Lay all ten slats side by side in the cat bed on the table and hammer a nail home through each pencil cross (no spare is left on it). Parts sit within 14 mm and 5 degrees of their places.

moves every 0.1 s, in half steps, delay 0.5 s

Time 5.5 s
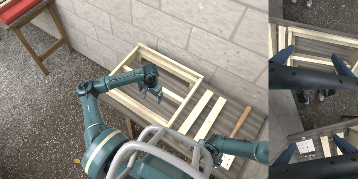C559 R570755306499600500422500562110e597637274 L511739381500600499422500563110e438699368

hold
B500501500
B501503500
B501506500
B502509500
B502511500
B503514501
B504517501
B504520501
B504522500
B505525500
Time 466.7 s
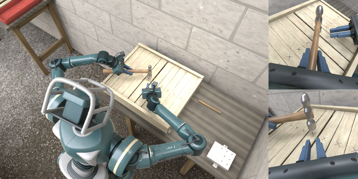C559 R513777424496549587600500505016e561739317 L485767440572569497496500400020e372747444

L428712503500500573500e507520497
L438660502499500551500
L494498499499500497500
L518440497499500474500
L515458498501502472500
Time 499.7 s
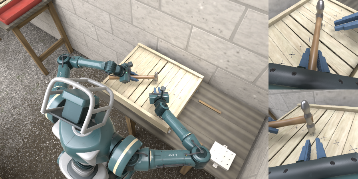C559 R523777416495549587600500505016e563739303 L495769431568573511497518402021e388741447

L509470494502504478500
L513466501497504482500
L515470544479502492500
L515466584464500494500
L509474571473498495500
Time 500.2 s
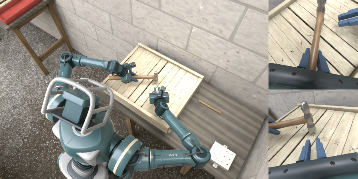C559 R524777416495549587600500505016e563739303 L492776433560579512497518402021e387742447

L502486527
L500492500
hold
L500496493
L502496454
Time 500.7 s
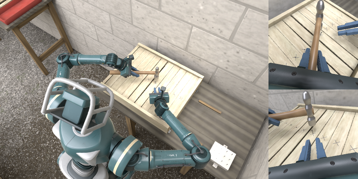C559 R524777416495549587600500505016e563739303 L496768443567574498496501400021e385741447

L509482419498500492500
L529416433498502476500
L537380473499502474500
L485532498501500522500e521488501
L428704503501500571500e517518499
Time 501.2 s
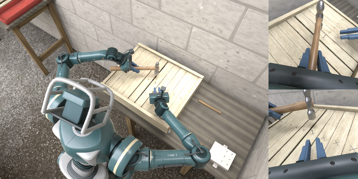C559 R523777416495549587600500505016e563739303 L496767443567574498497500400020e386741447

L440658503499500551500e504524498
L493498500499500497500e497502498
L518436497501500472500e482496499
L515458498500502469500e479502496
L512464500498502476500e483502497
